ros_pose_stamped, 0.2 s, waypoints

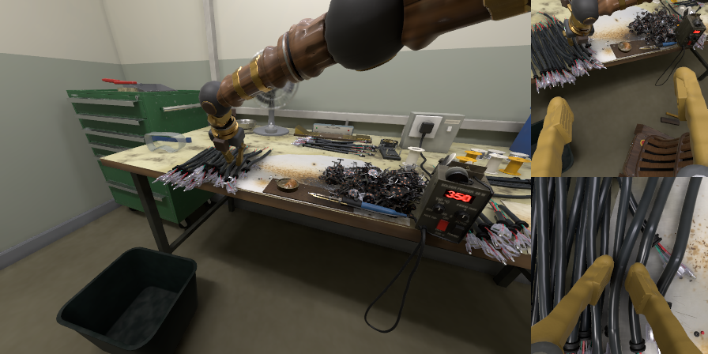R 703 -156 795, 43 -24 -87, -66 -75 -12, 14. L 430 142 1073, 28 -83 -49, -80 -48 35, 100. Camera 172 -36 1004, 82 -35 -45, -39 -92 1
right_pose: {position: {x: 0.7029, y: -0.1560, z: 0.7945}, orientation: {x: 0.899, y: -0.355, z: 0.255, w: 0.034}}
right_gripper: {position: 0.0145}
left_pose: {position: {x: 0.4295, y: 0.1424, z: 1.0728}, orientation: {x: 0.790, y: -0.348, z: 0.339, w: 0.373}}
left_gripper: {position: 0.1000}

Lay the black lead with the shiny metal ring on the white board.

right_pose: {position: {x: 0.7030, y: -0.1566, z: 0.7949}, orientation: {x: 0.899, y: -0.355, z: 0.256, w: 0.034}}
left_pose: {position: {x: 0.4296, y: 0.1425, z: 1.0727}, orientation: {x: 0.791, y: -0.348, z: 0.340, w: 0.373}}
